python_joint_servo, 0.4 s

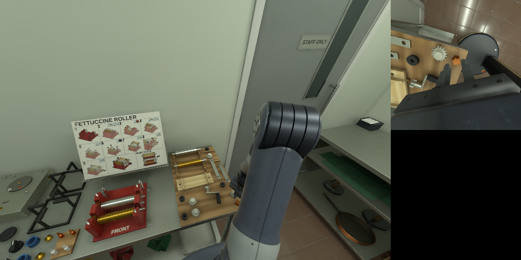R joints 33 32 118 0 30 24, 321 -169 60, 0 0 -100, -84 -54 0, 28. Torso joints 568. Base. Camera 25 131 749, 78 -20 -59, -25 -97 0
arm.servo_j([0.577, 0.554, 2.056, 0.004, 0.530, 0.422])
arm.gripper.move(0.028)
torso.move(0.568)
base.move(0.000, 0.000, 0.000)

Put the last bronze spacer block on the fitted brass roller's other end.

arm.servo_j([0.577, 0.583, 2.060, 0.005, 0.498, 0.417])
